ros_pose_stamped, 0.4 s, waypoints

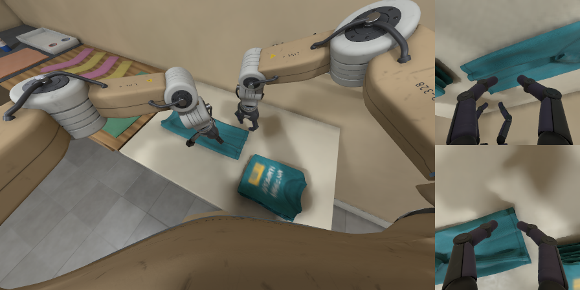R 498 -189 875, 20 -14 -97, -78 -62 -7, 34, tips 0 -26 146, 0 25 147. L 439 -36 894, 32 -23 -92, 76 65 11, 34, tips 0 26 146, 0 -25 147. Base. Head -7 57. Camera 90 -9 1379, 53 -6 -84, -12 -99 0
right_pose: {position: {x: 0.4985, y: -0.1889, z: 0.8755}, orientation: {x: 0.892, y: -0.435, z: 0.123, w: 0.020}}
right_gripper: {position: 0.0337}
right_thumb: {thumb_x: 0.0000, thumb_y: -0.0257, thumb_z: 0.1459}
right_index: {index_x: 0.0000, index_y: 0.0245, index_z: 0.1468}
left_pose: {position: {x: 0.4390, y: -0.0362, z: 0.8944}, orientation: {x: 0.419, y: 0.885, z: -0.034, w: 0.199}}
left_gripper: {position: 0.0344}
left_thumb: {thumb_x: 0.0000, thumb_y: 0.0257, thumb_z: 0.1461}
left_index: {index_x: 0.0000, index_y: -0.0253, index_z: 0.1466}
base: {forward: 0.0000, left: 0.0000, turn_left: 0.000}
head: {pan: -0.122, tilt: 1.002}

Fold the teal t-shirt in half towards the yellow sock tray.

right_pose: {position: {x: 0.5034, y: -0.1847, z: 0.8533}, orientation: {x: 0.936, y: -0.293, z: 0.184, w: 0.057}}
right_gripper: {position: 0.0340}
right_thumb: {thumb_x: 0.0000, thumb_y: -0.0258, thumb_z: 0.1467}
right_index: {index_x: 0.0000, index_y: 0.0249, index_z: 0.1469}
left_pose: {position: {x: 0.3971, y: -0.1228, z: 0.8534}, orientation: {x: 0.285, y: 0.915, z: -0.083, w: 0.272}}
left_gripper: {position: 0.0341}
left_thumb: {thumb_x: 0.0000, thumb_y: 0.0251, thumb_z: 0.1457}
left_index: {index_x: 0.0000, index_y: -0.0253, index_z: 0.1468}
base: {forward: 0.0000, left: -0.0001, turn_left: 0.000}
